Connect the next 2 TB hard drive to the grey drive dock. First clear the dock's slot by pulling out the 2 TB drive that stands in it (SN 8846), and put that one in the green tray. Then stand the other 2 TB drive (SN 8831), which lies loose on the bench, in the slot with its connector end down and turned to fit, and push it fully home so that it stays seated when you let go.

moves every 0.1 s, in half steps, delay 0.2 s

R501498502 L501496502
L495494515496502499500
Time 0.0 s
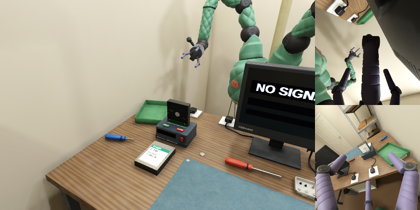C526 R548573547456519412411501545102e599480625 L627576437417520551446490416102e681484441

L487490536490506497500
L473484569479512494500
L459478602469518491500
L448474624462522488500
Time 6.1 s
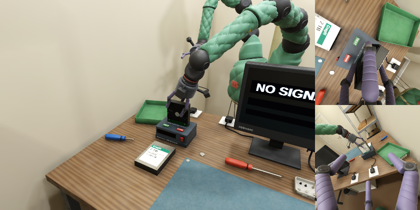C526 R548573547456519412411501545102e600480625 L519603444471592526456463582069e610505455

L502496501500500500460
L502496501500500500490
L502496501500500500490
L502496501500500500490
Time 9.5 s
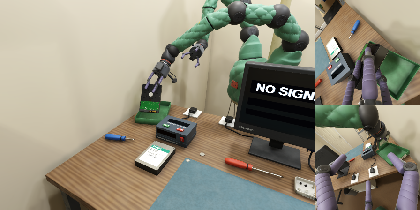C526 R548573547456519412411501545102e600480625 L489599491452572450433506574038e591510502

hold
L502492499498500501500
hold
L503498497
L503506497
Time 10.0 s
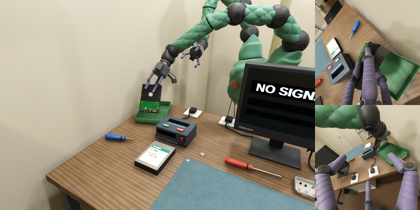C526 R548573547456519412411501545102e600480626 L489600492452571449433507574038e591510503

L503522497
L502540494
L502550494498500501500
L503552497
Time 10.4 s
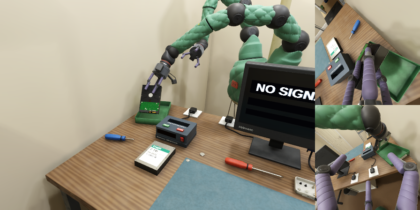C526 R548573547456519412411501545102e600480625 L489601492452571449433507574038e591511503

L504544499
L504530499
L504520499500500500513
L502508499
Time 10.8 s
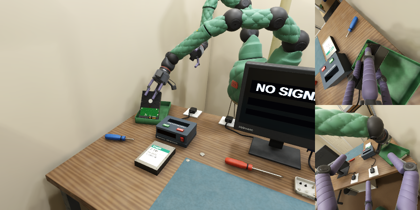C526 R548573547456519412411501545102e600480625 L488609491451570448433507574038e589517503

hold
hold
hold
hold
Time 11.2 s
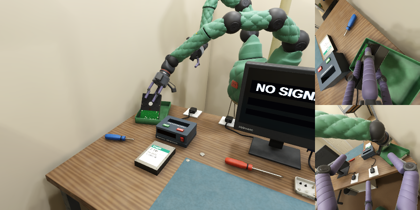C526 R548573547456519412411501545102e600480625 L489613491451571449433507574038e588520503

hold
hold
hold
hold
hold
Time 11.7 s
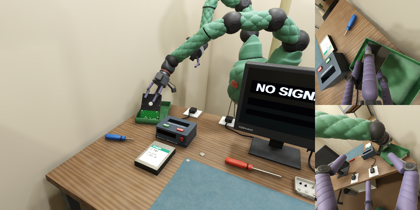C526 R548573547456519412411501545102e600480625 L489613491451571448433507574044e588520503

hold
L503500497500500500512
L504508495
L503518497500500500520
L504530501
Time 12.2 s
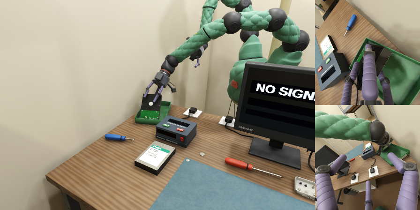C526 R548573547456519412411501545102e600480625 L489613491451570448433508574060e588520503

L506540508500500500520
L505550512
L505554512500500500512
L504552507
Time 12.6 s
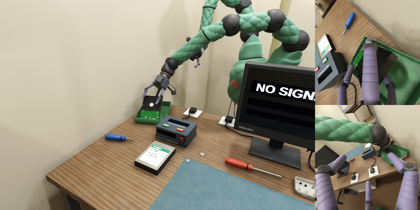C526 R548573547456519412411501545102e600480625 L489617491452570448433508574087e588523504

L505542506
L507528506
L505514510
L507504512
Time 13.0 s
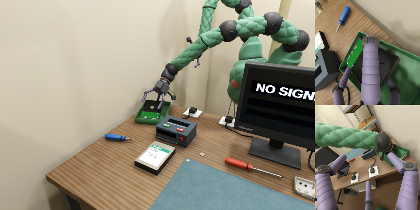C526 R548573547456519412411501545102e600480625 L489626493452570448433508573100e586530506

L506500514
L506498514
L506496514
hold
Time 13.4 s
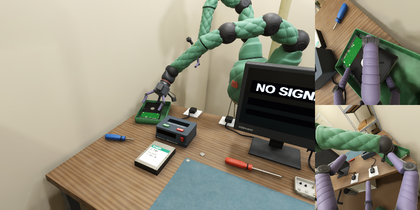C526 R548573547456519412411501545102e600480625 L489628495452570448433508573100e586532507

hold
hold
hold
hold
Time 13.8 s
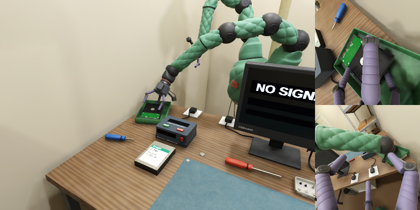C526 R548573547456519412411501545102e600480625 L490628497452570448433508573099e586532508

hold
hold
L504496495
hold
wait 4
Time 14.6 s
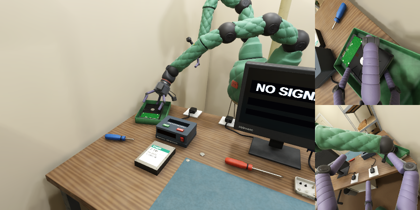C526 R548573547456519412411501545102e600480625 L490628497452570448433508574100e586531508

L509484505
L517470513
L528446525
L535430529500502500490
L533424514499506498500
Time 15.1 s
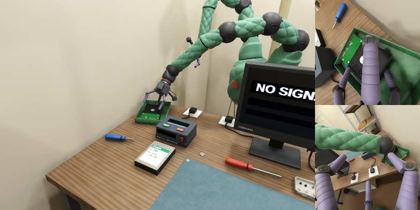C526 R548573547456519412411501545102e600480625 L490628497452570448433508573100e586530508

L526426491495514494470
L509428450491524489500
L495434419486534485460
L484436395482540482467
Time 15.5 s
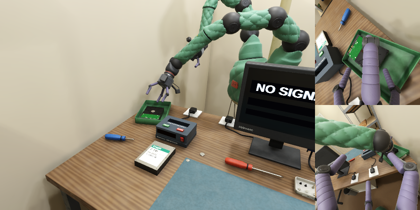C526 R548573547456519412410501545102e600480625 L495616500450570449435509575096e590519507

L481438384480544482467
L478440379480546482500
L477440374480546482483
L478442372480546482500
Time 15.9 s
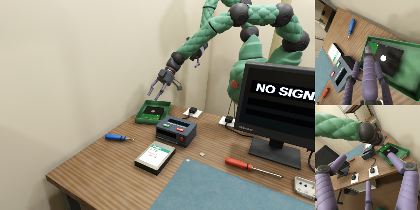C526 R548573547456519412410501545102e600480625 L493607487447571453452520585042e593511497

L478444370480546482494
L477446368480546484500
L477448368482546484494
L476452372482544484500
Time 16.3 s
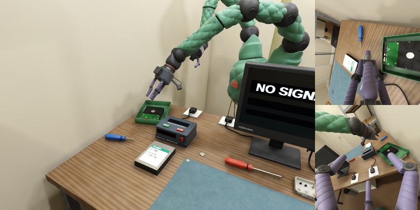C526 R548573547456519412411501545102e600480625 L490598467444572459477533591019e597505484

L477452376482542484495
L479456383482540484500
L480456387483540487500
L481458390483540487500
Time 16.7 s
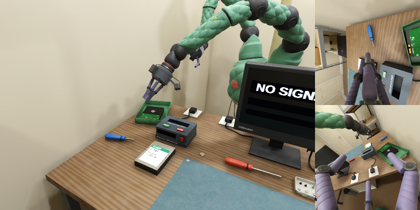C526 R548573547456519412411501545102e600480625 L486591447442574466502543590008e599504473

L481458390483538487500
L481460390484538485492
L482462401485536487500
L485468416487532488500
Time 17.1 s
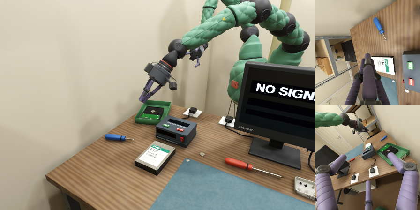C526 R548573547456519412411501545102e600480625 L483586430441576472523549584008e599507466

L491476445492524493500
L497484470
L501490490
hold
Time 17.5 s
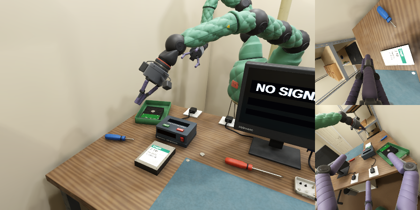C526 R548573547456519412411501545102e600480625 L480581415443578476540552575002e596518462

hold
hold
hold
hold
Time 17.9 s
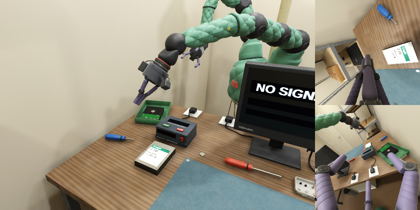C526 R548573547456519412411501545102e600480625 L480580414442578477543553573002e595520462

hold
L505496506
hold
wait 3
R502500501 L503500503
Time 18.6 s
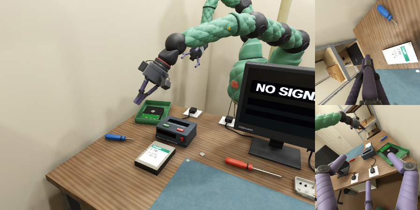C526 R548573547456519412411501545102e600480625 L480580414442578477543553573002e596520462

R502506501e496512499 L504506501e495518503
R502518501e496524499 L504518501e495530503
R502534501e494540500 L504534501e496544501
R502550501e487554500 L504550501e496556501
R502552501e489556501 L503554503e496560501
R502552501e492556500 L504550501e498560501
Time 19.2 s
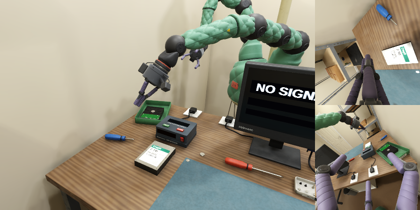C526 R548575547456519412410501545102e599483625 L480583414442578477543553573002e595522462

R502548501e494554500 L504548501e497560503
R504548501e496554501 L506546502e497560503
R502550501e496556499 L504548501e497564503
R502552501e496558499 L503552503e495566503
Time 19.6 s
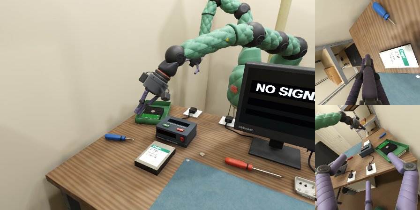C526 R548584547456519412411501545102e598491625 L480591414442578477543553573002e595530462

R502552501e498558499 L503550503e495566503
R502552501e498558499 L503552503e495568503
R502556501e496562499 L504556501e495570503
R502554501e496560499 L504554501e495568503
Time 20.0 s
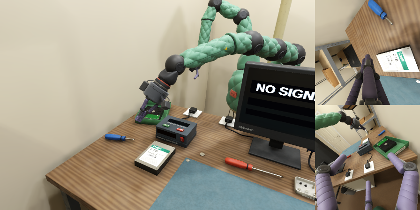C526 R548592547456519412411501545102e598499625 L480600414442578477543553573002e595538462

R502554501e496560499 L504554501e495566503
R501548502e498554499 L504546501e498560501
R503548503e498554499 L504546501e497562503
R501546502e496552501 L504546501e495560503
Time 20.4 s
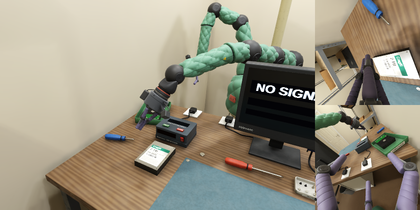C526 R548601547456519412410501545102e598508625 L480609414442578477543553573002e595547462

R502544501e496550499 L504542501e498556501
R502544501e496550499 L504544501e496558501
R502542499e501548498 L503542503e497558503
R502534501e507542498 L503534503e497554503
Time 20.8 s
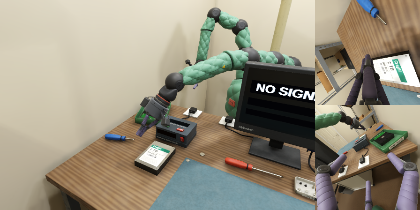C526 R548609547456519412411501545102e598516626 L480616414442578477543553573002e595554462

hold
L504506501
hold
hold
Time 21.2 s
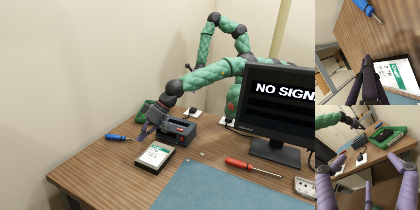C526 R548615547456519412411501545102e600522625 L480622414442578477543553573002e596561462

hold
hold
hold
L503518503
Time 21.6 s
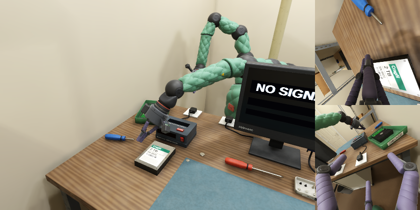C526 R548615547456519412411501545102e600523625 L480623414442578477543553573002e596562462

L503536505
L502556507
L505558506501500498500
L526542497500496487500
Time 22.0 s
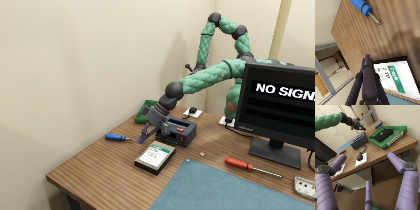C526 R548615547456519412411501545102e600523625 L480626415442578477543553573002e595563462

L548524492499494477500
L568508489498490466500
L574496491499490462500
L559472491498492470500
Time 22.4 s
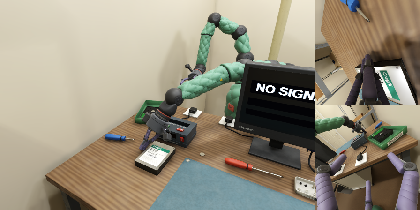C526 R548615547456519412411501545102e600523625 L484633414448582476545550574002e595565462

L540448485495494482500
L530444461484490491500
L534456435473486494500
L538480415462480493500
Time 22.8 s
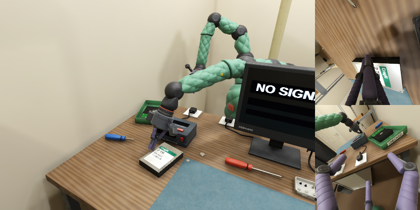C526 R548615547456519412411501545102e600523625 L492629412462588473549544576002e595563462

L541492404458478494500
L540494401456476495500
L542496402456474495500
L538496407454474499500
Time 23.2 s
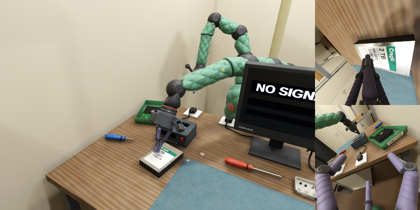C526 R548615547456519412411501545102e600523625 L498626400469583454544555571002e596561462

L537498413455474503500
L535498417455474505500
L533502424458474508500e489550495
L526526443467480507500e487560496
